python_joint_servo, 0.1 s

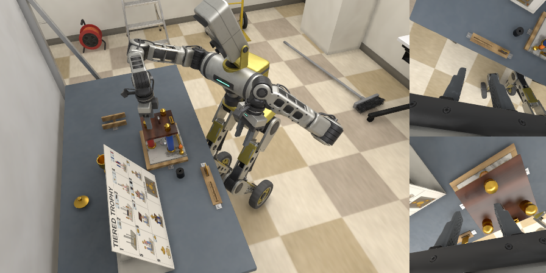R joints 115 27 -96 87 -68 97 107, 456 -100 217, 0 0 -100, -73 -69 0, 57. L joints 120 73 -73 120 -67 109 37, 333 287 293, 28 -9 -95, -29 -96 0, 42. Torso joints 276. Base. Camera 943 733 1106, -47 -49 -73, -69 72 -4
right.servo_j([2.008, 0.468, -1.669, 1.520, -1.187, 1.692, 1.871])
right.gripper.move(0.057)
left.servo_j([2.094, 1.268, -1.276, 2.097, -1.174, 1.906, 0.644])
left.gripper.move(0.042)
torso.move(0.276)
base.move(0.000, 0.000, 0.000)

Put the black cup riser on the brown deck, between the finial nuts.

right.servo_j([1.976, 0.323, -1.657, 1.431, -1.198, 1.669, 1.836])
left.servo_j([2.094, 1.269, -1.276, 2.096, -1.174, 1.906, 0.643])
